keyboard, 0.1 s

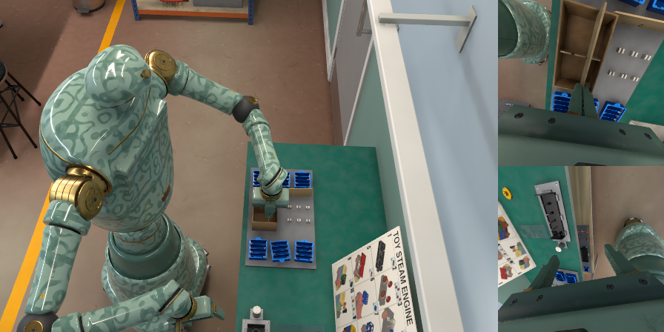R -106 1273 461, 32 94 13, -94 33 -7, 85. L 79 1342 835, 0 100 1, 100 0 -5, 1. Base. Camera 2234, 1 79 61, 100 -1 0

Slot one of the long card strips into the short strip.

L> f5 x1
